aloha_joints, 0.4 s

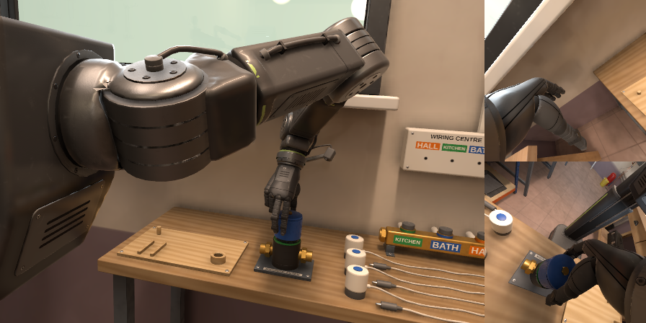R joints 115 41 -144 77 135 -81 -150, 502 -332 107, 21 -4 -98, -93 29 -21, 74, tips 13 -4 104, 20 82 106, 5 83 105, -9 34 55, -18 33 50. L joints 121 46 -113 111 75 -67 69, 545 164 259, 0 0 -100, -100 0 0, 81, tips 13 10 103, 18 -89 104, 3 -90 105, -11 -90 102, -24 -88 86. Torso joints 640. Base. Camera -262 -338 387, 97 14 -20, 15 -99 5
[2.112, 0.807, -1.967, 1.945, 1.313, -1.165, 1.206, 1.00, 0.013, 0.010, 0.103, 0.018, -0.089, 0.104, 0.003, -0.090, 0.105, -0.011, -0.090, 0.102, -0.024, -0.088, 0.086, 2.002, 0.721, -2.519, 1.342, 2.360, -1.406, -2.618, 0.92, 0.013, -0.004, 0.104, 0.020, 0.082, 0.106, 0.005, 0.083, 0.105, -0.009, 0.034, 0.055, -0.018, 0.033, 0.050, 0.640, 0.000, 0.000, 0.000]

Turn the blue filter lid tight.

[2.112, 0.808, -1.967, 1.945, 1.314, -1.165, 1.206, 1.00, 0.013, 0.010, 0.103, 0.018, -0.089, 0.104, 0.003, -0.090, 0.105, -0.011, -0.090, 0.102, -0.024, -0.088, 0.086, 2.024, 0.691, -2.559, 1.359, 2.337, -1.408, -2.728, 0.92, 0.013, -0.004, 0.105, 0.020, 0.083, 0.106, 0.005, 0.083, 0.105, -0.009, 0.034, 0.055, -0.018, 0.033, 0.050, 0.640, 0.000, 0.000, 0.000]
